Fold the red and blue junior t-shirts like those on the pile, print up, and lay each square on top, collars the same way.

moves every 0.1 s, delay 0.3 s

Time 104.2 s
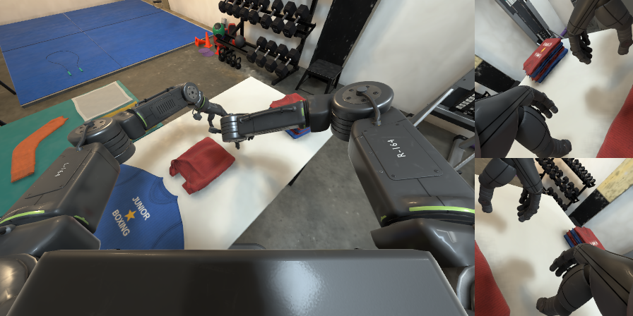C557 R502631353500600500541500591044t512511604i518567605m503567606r489568602l476569592e560557311 L477631378500600500410500457044t513489604i518433605m504432605r489432602l476430592e423574306 E500557

hold
hold
hold
hold
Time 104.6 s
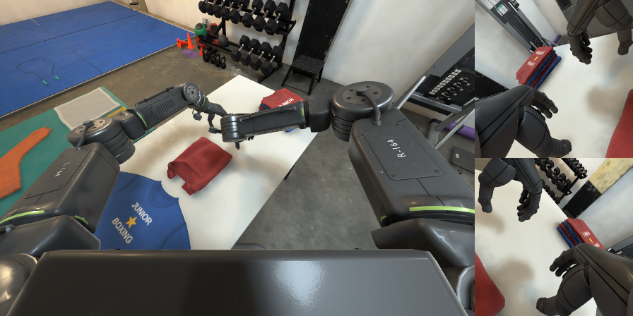C557 R502631353500600500542500591044t512511604i518567605m503567606r489568602l476569592e561557312 L477631378500600500410500457044t513489604i518433605m504432605r489432602l476430592e423574305 E500557

hold
hold
hold
hold
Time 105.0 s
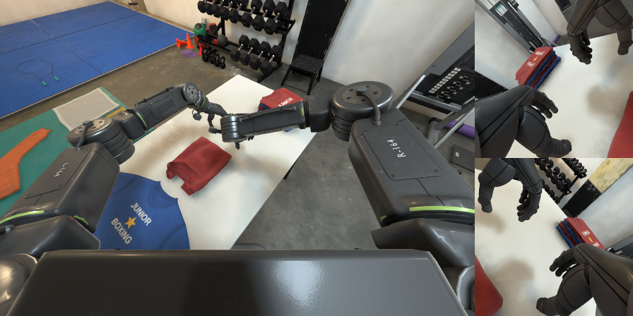C557 R502631353500600500542500591044t512511604i518567605m503567606r489568602l476569592e560557312 L477631378500600500410500457044t513489604i518433605m504432605r489432602l476430592e422574304 E500557

R498502499 L498501498
R495504499499499501500t500501500i500499500m500499500r500499500l500499500e492498501 L495504497499499501500t500498500r500501500l500501500
R491507498498498501500e489498501 L491507495499498502500t500499500i500501500m500501500
R489509498497498501500e487497501 L488510494499498503500t500498500m500502500l500501500
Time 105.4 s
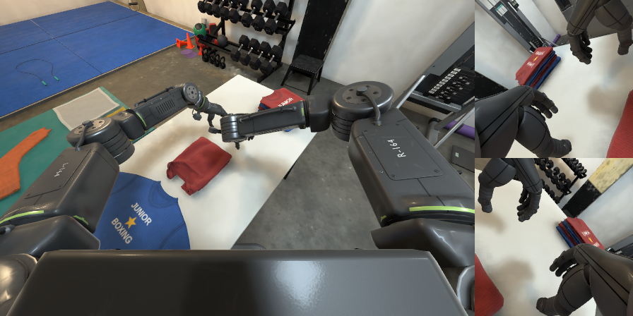C557 R502631353500600500542500591044t512511604i518567605m503567606r489568602l476569592e560557312 L477631378500600500410500457044t513489604i518433605m504432605r489432602l476430592e422574305 E500557

R486512498496498501500t500501500i500499500m500499500e483499501 L485512493499498504500t500495500i500502500m500501500
R485513498496497502500r500499500l500499500e481497501 L484513493498497504500t500499500m500502500r500502500l501502500
R483513498496497502500t501505500i500497500m500498500e479502501 L483514493498497504500t500496500i500502500m500501500
R483514498496497502500t500502500i500498500r500498500l500498500e481507500 L482514493498497504500t500501500m500502500
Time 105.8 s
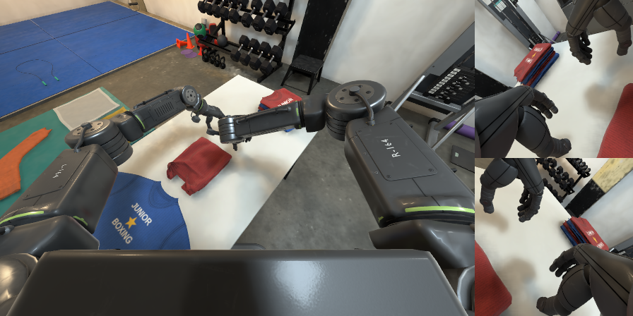C557 R498634352499600497540503592042t512512604i518566605m503566606r489567602l476568592e556557312 L473634377497600499410497456040t513487604i518434605m504434605r489433602l476431592e420575304 E500557

R483514498496497502500t500504500i500498500m500498500e484511499 L482515493498497504500t500497500i500502500m500501500l500501500
R484514498496497502500t500501500r500498500 L483513494498497504500t500501500m500502500r500501500l500501500
R485513498496497502500 L485513494498497504500t500497500m500501500
R487512498497498502500i500499500m500499500l501499500 L486512494498497504500t500501500m500499500r500501500l500501500
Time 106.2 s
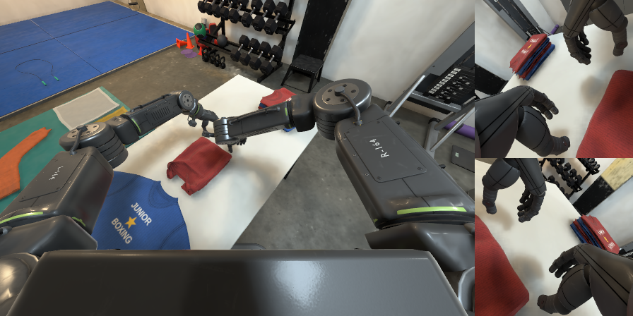C557 R493639352497600492537508593037t513515604i518564605m503564606r489565602l476567592e550558312 L467639375493600496412492453037t513485604i518436605m504435605r489435602l477433592e417576302 E500557

R489510498497498501500 L488510494m500501500
R491508498498498501500 L490508495499498502500t500501500m500501500
Lm500501500
R497502499
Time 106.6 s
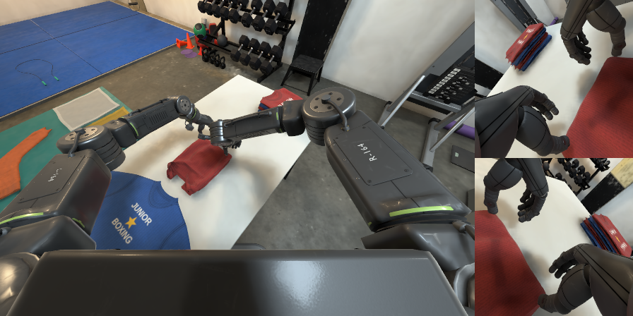C557 R488643351496599488534513593035t513516604i518563605m503563606r489564602l477566592e546562312 L462643373489599494414487450036t513484604i518437605m504436605r489436602l477434592e416577301 E500557

hold
hold
R501499499
hold
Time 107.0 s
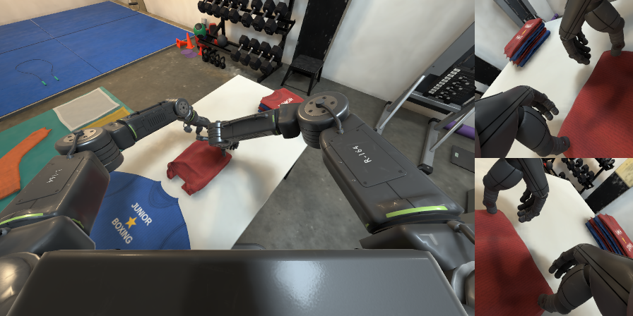C557 R486645351495599487532514594035t513516604i518563605m503563605r489564602l477566592e544563312 L460645373488599493415486449035t513485604i518437605m504437605r489436602l477434592e415577301 E500557

hold
hold
R502499499
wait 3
R501501499 L500501499
R501503499 L500503499
R502506499 L500506499
R502508499 L501508499
R502510499 L501510499
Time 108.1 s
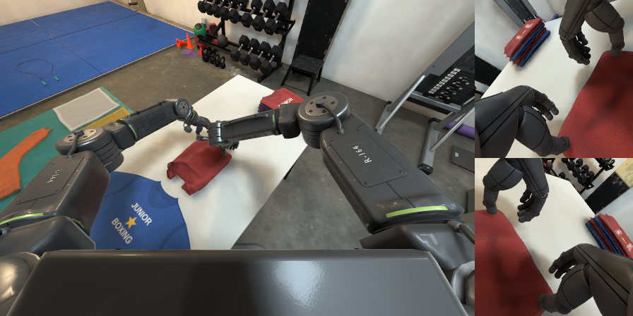C557 R486645351495599487532514594035t513516604i518563605m503563605r489564602l477566592e545563312 L460645373488599493415486449035t513485604i518437605m504437605r489436602l477434592e415577301 E500557

R502511499 L501511499
R502511499 L500511499
R502511499 L500511500
R501511499 L500510500
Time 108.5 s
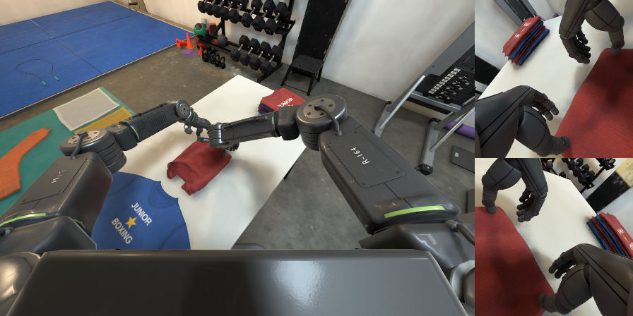C557 R487648351495599487532514594035t513516604i518563605m503563605r489564602l477566592e544565311 L460648373488599493415487449035t513485604i518437605m504437605r489436602l477434592e417579301 E500557

R501511499 L500510500
R502509499 L500508499
R502507499 L501507499
hold
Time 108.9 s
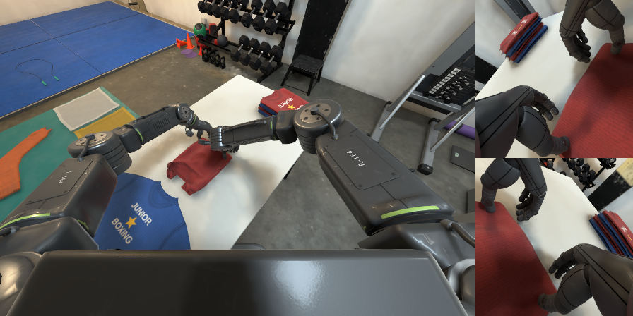C557 R487652351495599487532514594035t513516604i518563605m503563605r489564602l477566592e543568311 L460652373488599493415486449035t513485604i518437605m504437605r489436602l477434592e419581301 E500557

hold
Rt499499500
hold
hold
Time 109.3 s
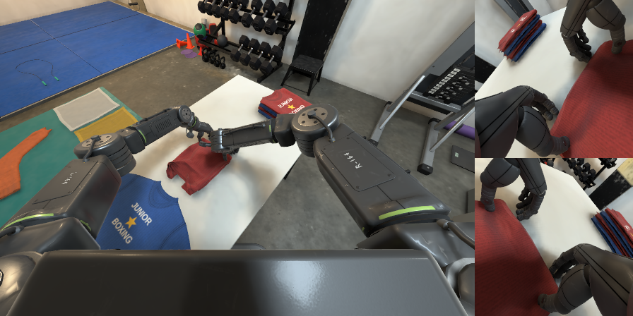C557 R487654352495599487532514594035t513516604i518563605m503563605r489564602l477566592e543569311 L460654374488599493415486449036t513485604i518437605m504437605r489436602l477434592e421582301 E500557

Ri500501500
Lt500499500
hold
Rt500502500i500499500m500499500r500495500l500495500 Lt500498500r500504500l500504500
R501501498499500500500t500507499i500496499m500498499r500493500l500493500 L499501498499500501500t500494500i500503500m500501500r500506500l500506500
Rt500510498i500494499m500497499 Lt501489499i500505500m500502500
R500501498498500501500t500511498i500494499m500497499r500496500 L499501498499500502500t501488498i500506499m500503499
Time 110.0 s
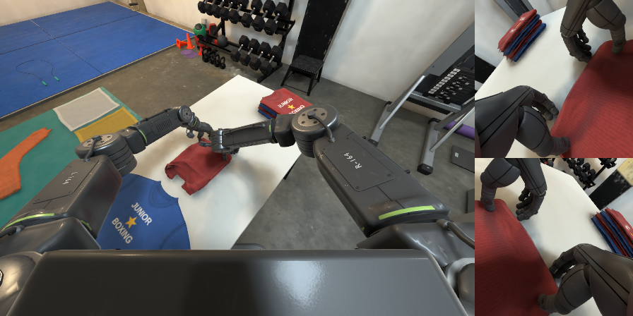C557 R487654352495599487532514594035t513515604i518563605m503563605r489564602l477566592e543569311 L460654374488599493415486449036t513485604i518437605m504437605r489436602l477435592e421582301 E500557

R500501498t500508499m500497500l500498500 Lm500503499r500503500l500502500
R501500498498500501500t500508499i500496500m500497500r500498500l500498500 L500501498499500502500t501490498i500505499m500504500r500503500l500503500
R501500498t501507499i500496500m500497500r500497500l500497500 L500501498r500503500
R501500498t501507499m500497500l500497500 L499501498m500503500l500502500
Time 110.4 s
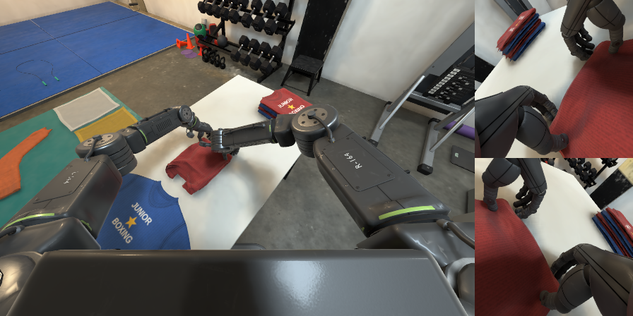C557 R487654351495599485532516593023t513523603i518557604m503560604r489557602l477559592e543570311 L459654374487599492415484449025t513478604i518442605m504439604r489442602l477440592e421582302 E500557

R500501498499500501500t500507499i500495499m500497500r500497500l500496500 L499501498499500501500t500494499i500504500m500503500r500503500l500503500
R500501498498500501500m500497500r500497500 L499501498499500502500t500494499
R500501498t500506499i500495499m500497500r500497500l500497500e498499500 Lt500494499i500504500m500503500
R500501498498500500500t500506498i499495499m500497499r500497500l500498500 L500501498499500502500t500494498i500505499m500503499r500502500l500502500
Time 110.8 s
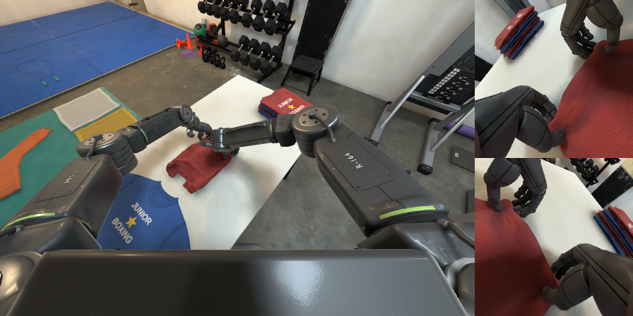C557 R487654351494599484532517593016t513527603i518555605m503556605r489554602l477556592e544570311 L459654373485599491415483449018t514474603i518444604m504443605r489445602l477443592e421582302 E500557

R500501497498500500500t500507498l500498500 L499501498t500493498m500504499r500503500l500503500
Ri500495499m500497499r500498500l500498500 L499501498499500502500
R501501497498500501500m500498500 L499501498t500494499i499504499
L499501498499500502500
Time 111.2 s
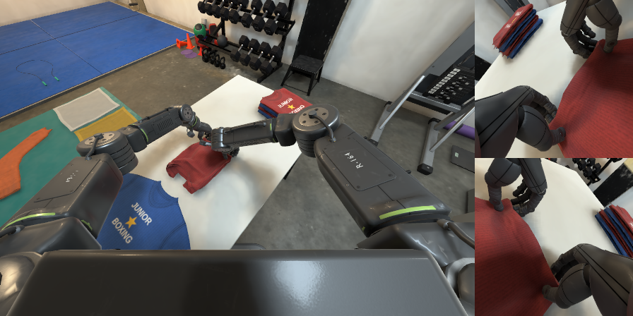C557 R486654351494598482532519593011t513529603i518553604m503553604r489551602l477552592e543569311 L459654373483598490416481450013t514471603i518447605m504445605r489447602l477446592e422581302 E500557

R500501497498500501500m500498500r500499500l500499500 Lr500501500
Rt500506499i499495499 L499501498499500502500t500494499i500505499m500502500l500501500
R500501497498500501500 Lr500501500
R500501497m500498500r500499500l500499500 L499501498499500502500r500501500l500501500
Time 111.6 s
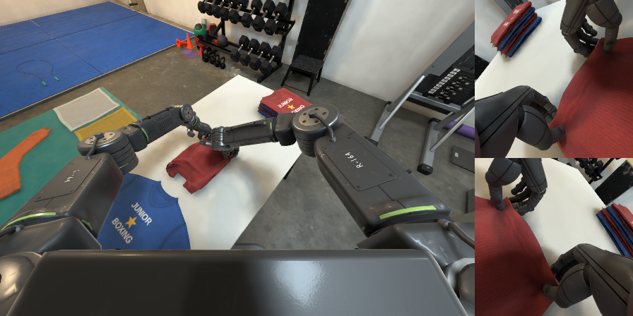C557 R486654350493598480532521592009t514530603i518552605m503552604r489549602l477550592e544569311 L458654373482598489416479450010t514470603i517447605m504447604r489450602l477448592e422581302 E500557

R500501497498500501500t500506498i500494498m500497499r500498500 L498501497t500494498i500506499m500503500r500502500l500502500
R500501497t500506498l500498500 L498501497499500502500
R500501497498500500500 Lt500494498m500503499
R500501497498500500500i500494499 L498501498499500502500t500493498i499506498m500503499r500502500l500501500
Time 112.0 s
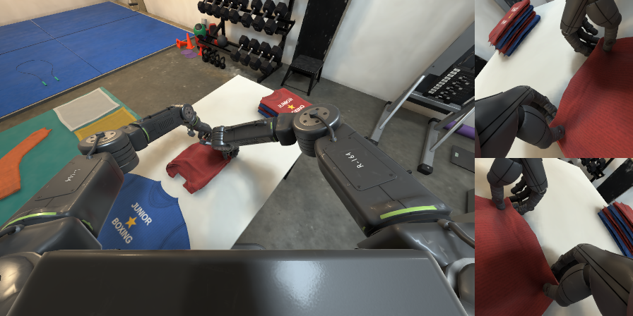C557 R486654350492597478532523592007t514532603i517552605m503552605r489548602l477549592e544569311 L458654373480597488417477450009t514469603i518447605m504447605r489451602l477449592e423581303 E500557

R500501497m500498500 L498501498i499506498
R500501497
Rt500506498r500499500 Lm500503499
Ri499494498m500497499 Li500506498l500501500
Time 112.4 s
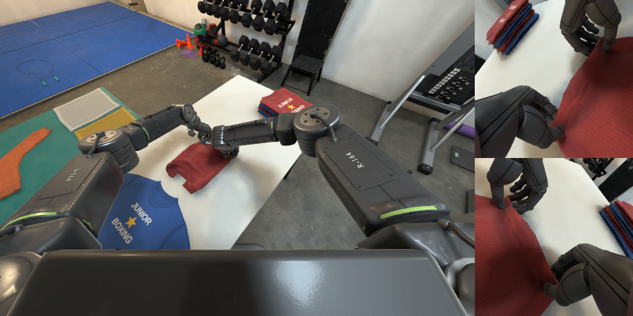C557 R486654349492597476532525591006t514532603i518551605m503551604r489547602l477548592e544569311 L458654372478597487417475450007t514468603i518448605m503448605r489453603l477451592e423580303 E500557

R500500498l500499500 L498500498
R500497497 L498497497
R500494497501500500500t500507498 L497494497501500499500
R499490496502500500500i500494498 L497490496501500498500
R498487495503500499500r500499500 L497487496502500498500
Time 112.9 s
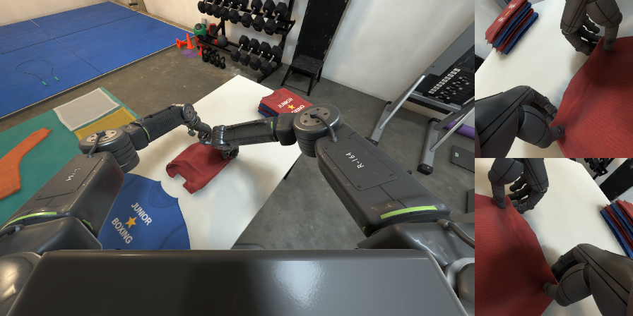C557 R486654349492597476532526591006t514532603i517551605m503550605r489546602l477547592e544569311 L458654372478597487417474450007t514468603i518448605m503449605r489453603l476452592e423580303 E500557

R498485495503500499500i500493498 L497485495502500497500
R498484495503500499500 L497483495
R499483496503500499500 L497483495502500497500e486491498
R499484496503500499500 L497483496502500497500
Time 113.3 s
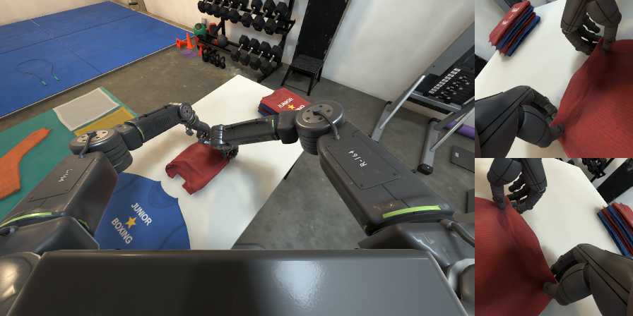C557 R485650348492597478532523592005t514533603i518550605m503550604r489546602l477547592e545567311 L457650371480597488416477450006t514467603i518449605m503449605r489453603l476452592e418579301 E500557

R499484496503500499500m500497499 L498483496
R499487496 L498485496501500498500
R499488496502500499500e498491501 L499487497501500498500
R500491497e498493501 L499491498
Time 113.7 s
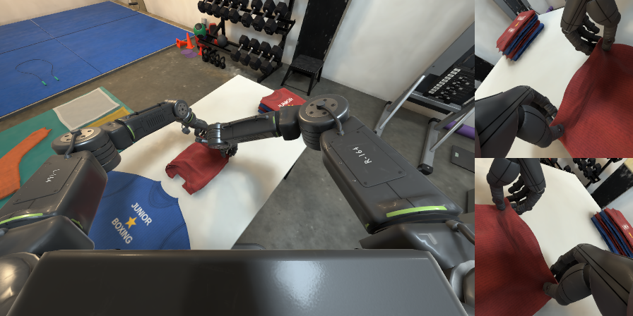C557 R485645347493598482532519593004t514533603i518550605m503549604r489545602l477547592e545564312 L456645370483598490416480450005t514467603i518449605m503449605r489453603l476452592e413576300 E500557

Rr501499500l500499500e499495500
L500497498
hold
hold
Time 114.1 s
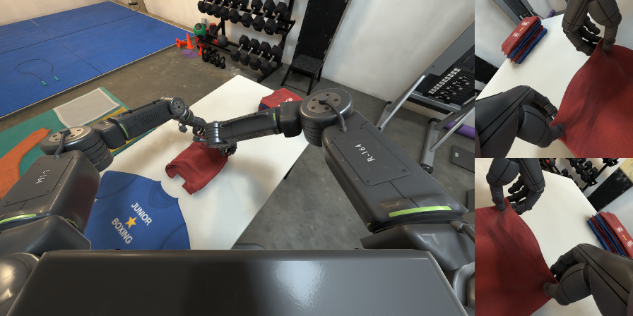C557 R484642346494598483532518593004t514533603i518550605m503549604r489545602l476547592e545561312 L456642370485598491415482450005t514467603i518449605m503449605r489453603l476452592e411575299 E500557

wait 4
R500497498501500500500 L500496498500500499500
R500494497 L499494497501500499500
R499491496502500500500 L498491496
R498490495502500499500 L497490496501500499500
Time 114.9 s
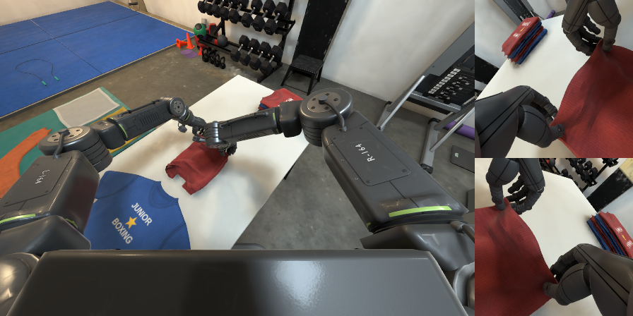C557 R484642346494598483532517593004t514533603i518550605m503549604r490545603l476546592e545561312 L455642369485598491415483450005t514467603i518449605m503449605r489453603l476452592e410575299 E500557

R498489494502500499500 L498489495501500498500
R498488494502500499500 L497488495501500497500
R498487494502500499500 L497487495
R497486494503500499500 L497486495502500498500
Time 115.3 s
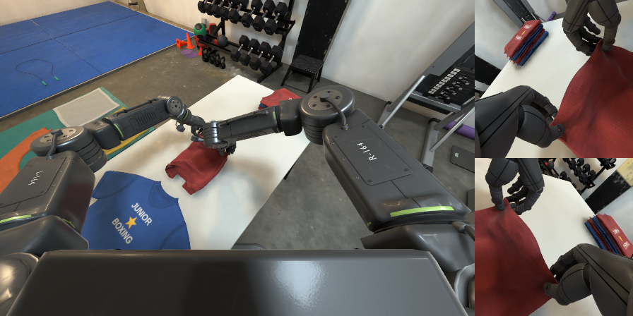C557 R483639345495599486532515593004t514533603i518550605m503549604r490545603l476546592e545559312 L455639368487599492415484450005t514467603i518449605m503449605r489453603l476452592e408574298 E500557

R497485494503500499500e496486500 L496484494502500498500
R497484493503500499500e495483500 L496484494502500497500
R497484493503500499500e494483501 L496483494502500497500
R497483493503500499500 L496483493502500497500
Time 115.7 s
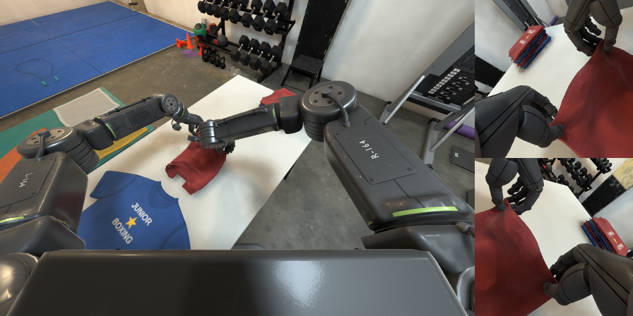C557 R482635343496599488532512594004t514533603i518550605m503549604r490545603l476546592e544557312 L453635367489599494415488449005t514467603i518449605m503449605r489453603l476452592e404572296 E500557

R497482494503500499500 L496481494501500497500
R497480494503500499500 L496479494501500497500
R498480494503500499500 L496479495501500497500
R498479494503500499500 L497479494502500497500
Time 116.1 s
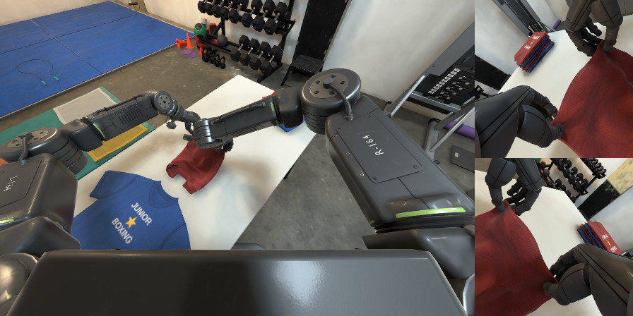C557 R481629342497600492533508594004t514533603i518550605m503549604r490545603l476546592e543551312 L452629365493600496414492449005t514467603i518449605m503449605r489453603l476452592e399570293 E500557

R498479494503500499500 L497479495502500497500
R498478495503500499500e497484498 L498478495502500497500
R499478495503500499500e495481498 L498477496502500497500e493489497
R500476496504500499500e495478497 L498476497e494491496
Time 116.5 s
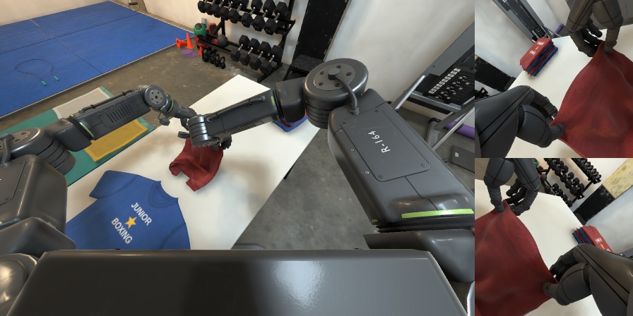C557 R480622340498600496533505594004t514533603i518550605m503549604r490545603l476546592e542547312 L451623364496600498414496449005t514467603i518449605m503449605r489453603l476452592e396568291 E500557

R500476497e495477496 L499475498501500497500e496488498
R501476498503500499500e496477496 L500475498501500497500e496492498
R501474499503500499500t499507498e497477495 L500474499502500497500
R502473499503500499500e497476494 L500473499
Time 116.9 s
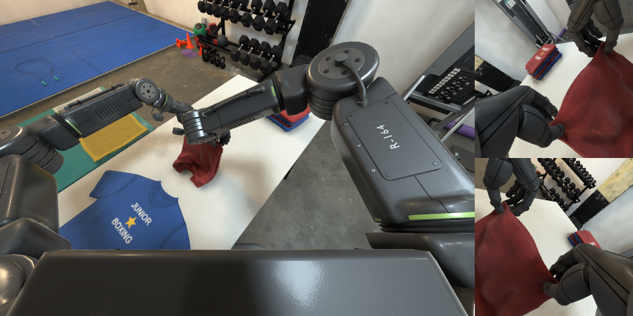C557 R479615339499600499533501595004t514533603i518550605m503549604r490545603l476546592e541540311 L450616363499600500414499449005t514467603i518449605m503449605r489453603l476452592e393565289 E500557

R502472499503500499500e499477494 L500472499502499498500
R502471499503499499500i499493498e501478494 L501470499501499498500
R502470499e501477493 L501470498501499498500
R502470500502499499500r500499500e501478493 L501470498501499498500
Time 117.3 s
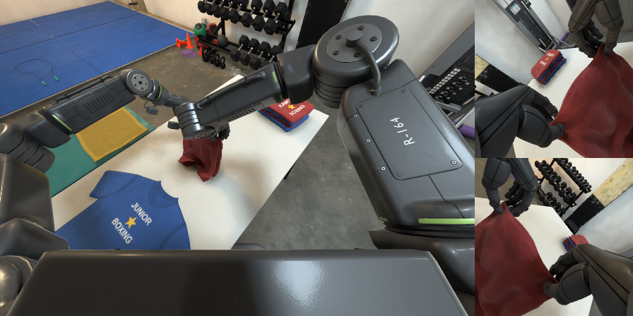C557 R479607340501600503533497595004t514533603i518550605m503549604r490545603l476546592e540532309 L450607363502600502414503449005t514467603i518449605m503449605r489453603l476452592e392562288 E500557

R502471500502499499500e503480493 L501471499501499498500
R502471500503498499500t500508497e503481493 L500471499501498498500
R503472500e503482493 L501472499502498498500
R503473501502498499500e504483493 L501473499502498498500
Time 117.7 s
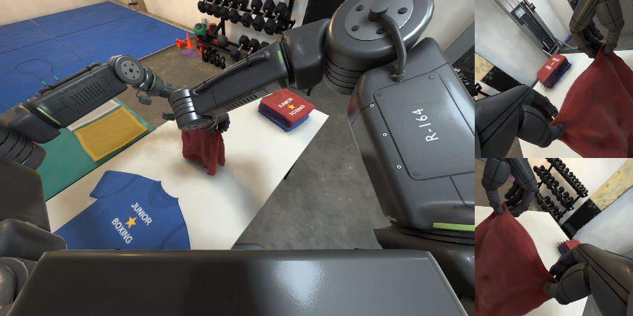C557 R480598340502600505531494595004t514533603i517550605m503549604r490544603l476546592e541524307 L450598363505600503415505448005t514467603i518449605m503449605r489453603l476452592e390559287 E500557

R503475501502498499500e504484493 L501475499502498498500
R504477501503498499500e502482491 L501476499501498498500
R505478502503497499500e502480489 L502478500501497498500
R506480504503497499500e506485492 L503479501501497497500
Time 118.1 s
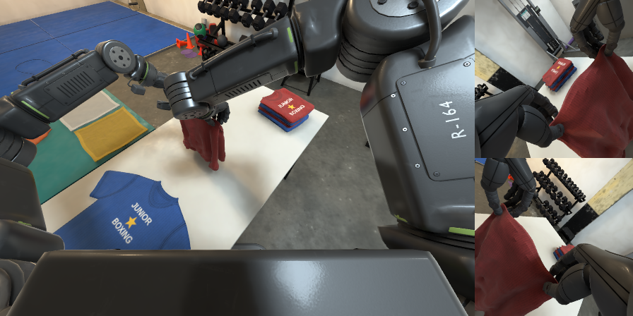C557 R480589341503600508529492595004t514533603i517550605m503549604r490544603l476546592e542518305 L450589363507600505416509446005t514467603i518449605m503449605r489453603l476452592e390556287 E500557

R509480508502495500500e513491496 L505480503502495497500
R513481512503494500500 L508480505502494497500
R517481517503492500500 L511481507502492498500
R520482519503491499500 L514482509502491498500
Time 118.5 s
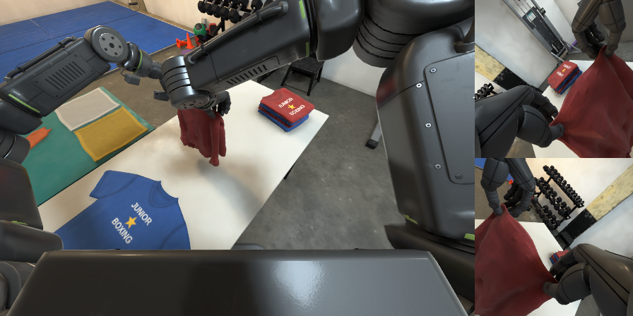C557 R482582343503599511526489596004t514533603i517550605m503549604r490544603l476546592e544513302 L451582364510599506419512443005t514467603i518449605m503449605r489453603l476452592e390554287 E500557

R522483522503490499500 L515484510502490498500
R523485523503489500500 L516485511502489498500
R524487524502489500500 L516487511502489499500
R524489524502489500500 L516489511502489499500
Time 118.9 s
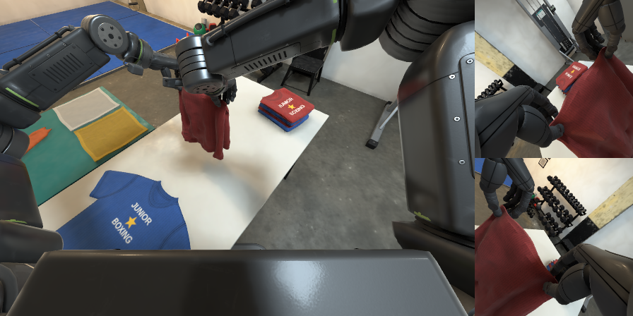C557 R487576349502599514516486598004t514533603i517550605m503549604r490544603l476546592e552511301 L454576367511599509425515436005t514467603i518449605m503449605r489453603l476452592e391552288 E500557

R523492523502489500500 L516490511501489499500
R522494522501490500500 L516493510501490499500
R520495520501491500500e521505499 L515495509501490500500
R520496519500491500500e519505499 L515496508501491500500
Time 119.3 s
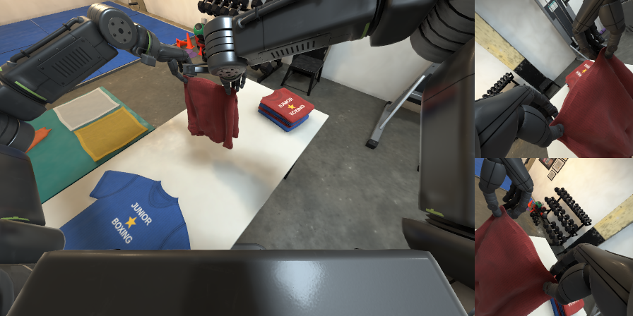C557 R494572357501599517504483599004t514533603i517550605m503549604r490544603l476546592e562512301 L459573371511599512434517427005t514467603i518449605m503450605r489453603l476452592e394549291 E500557

R519497518500491500500 L514496508501491500500
R519498518500491500500 L514497507500492500500
R518498518501492501500 L514498507500492500500
R518499517501492501500 L515498507500492500500
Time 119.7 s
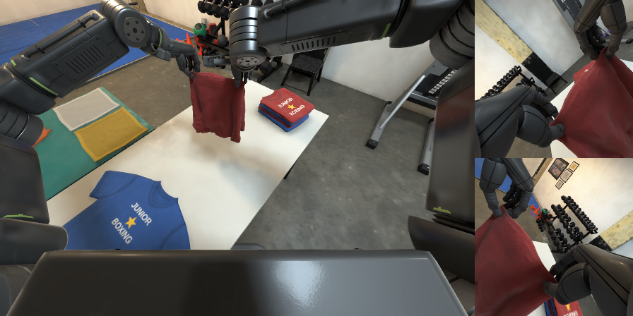C557 R500571364499599517493483598004t515533603i517550605m503549604r490544603l476546592e569514300 L464572375510598514442518420005t514467603i518449605m503450605r489453603l476452592e398548295 E500557

R517498516500493500500 L515498506500492500500
R516498516500493500500 L515498506500492500500
R516498515500493500500 L514498505500492500500
R515499515500493500500 L513498505501493500500
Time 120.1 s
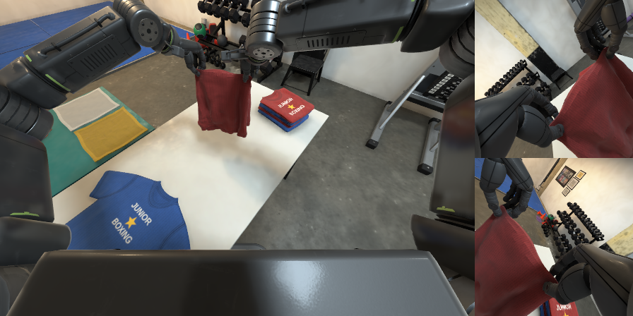C557 R505571370497599517484483597004t515533603i517550605m503549604r490544603l476546592e574517300 L468571377509598515450517415005t514467603i518449605m503450605r489453603l476452592e402547298 E500557

R515498514501493500500 L513498505501493501500
R514499513501494500500 L513499504501494500500
R513499512501494500500 L512499504500494500500
R513499511500495500500 L511499504500494500500e514494507
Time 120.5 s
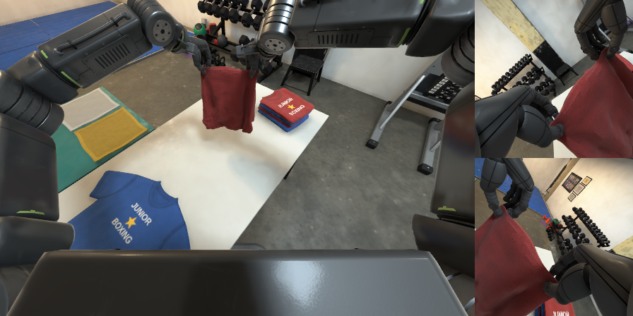C557 R510571376496599516476483596004t515533603i517550605m503549604r490544603l476546592e578520301 L473571380508598516457517411005t514467603i518449605m503450605r489453603l476452592e406546300 E500557

R512499510500495500500e503506501 L510499503500495500500
R511499509500495501500e502504501 L510498503500495500500
R509499508500496500500e502506502 L508498502500496500500
R508499507500496500500e501506502 L507499502500496500500
